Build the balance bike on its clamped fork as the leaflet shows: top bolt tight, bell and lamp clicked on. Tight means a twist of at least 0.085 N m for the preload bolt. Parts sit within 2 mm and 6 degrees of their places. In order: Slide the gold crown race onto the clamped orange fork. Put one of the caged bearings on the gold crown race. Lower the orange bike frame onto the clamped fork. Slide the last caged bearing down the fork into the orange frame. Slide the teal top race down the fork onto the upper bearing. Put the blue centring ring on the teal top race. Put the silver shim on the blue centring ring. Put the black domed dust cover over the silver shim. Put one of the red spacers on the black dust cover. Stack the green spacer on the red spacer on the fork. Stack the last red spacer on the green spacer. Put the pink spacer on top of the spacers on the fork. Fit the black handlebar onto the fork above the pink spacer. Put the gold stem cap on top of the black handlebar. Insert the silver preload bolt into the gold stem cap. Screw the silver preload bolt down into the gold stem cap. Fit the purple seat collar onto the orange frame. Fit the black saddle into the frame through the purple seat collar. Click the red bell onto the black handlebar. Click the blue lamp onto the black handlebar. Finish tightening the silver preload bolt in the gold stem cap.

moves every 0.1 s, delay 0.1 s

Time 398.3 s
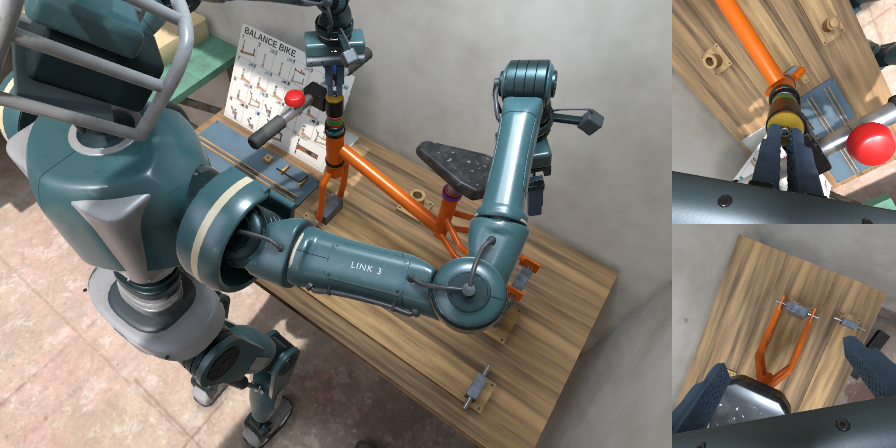C555 R579654383531595498495500400110e536630319 L497661451500600500400500493008e423613468

L498500499500500500512
hold
L498500499
hold
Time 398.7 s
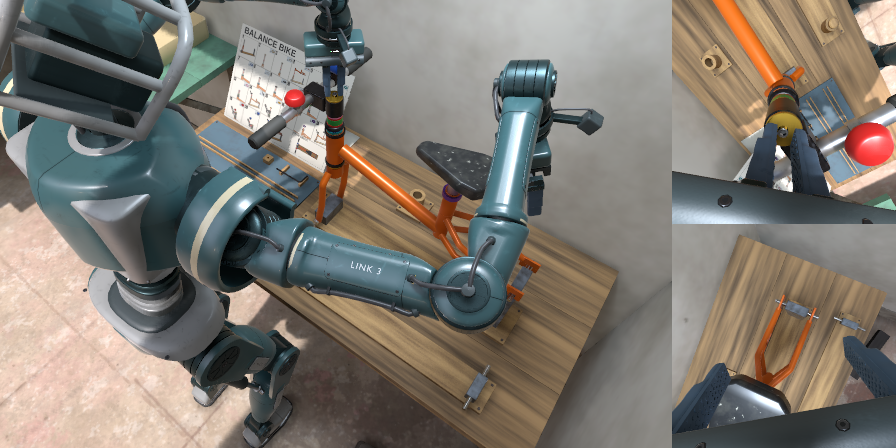C555 R578654383531595498495500400110e536630319 L496661450501600500400501493019e423613468

hold
hold
hold
L501501499
L502501498500500500480
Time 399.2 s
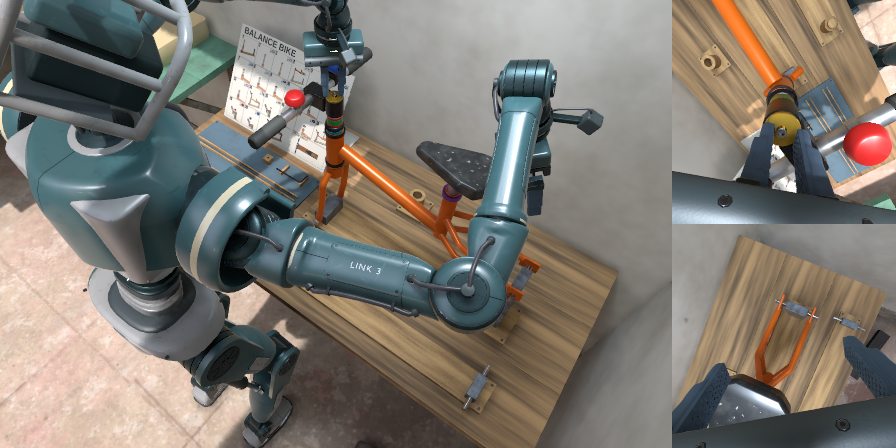C555 R578654383531595498495500400110e536630319 L496661450500600500400500493020e423613468

hold
hold
hold
hold
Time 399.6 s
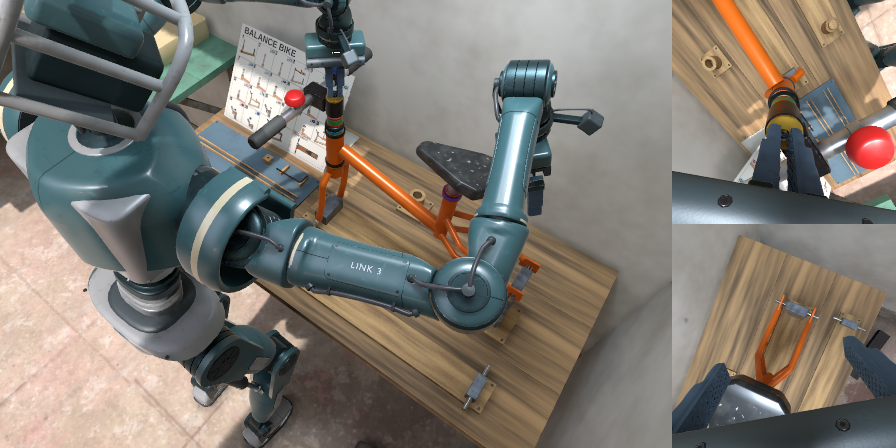C555 R578654383531595498495500400110e536630319 L497662450500600500400500493008e423614468

hold
L499500500500522500500
L499500500500540500500
L499500500500529501500
hold
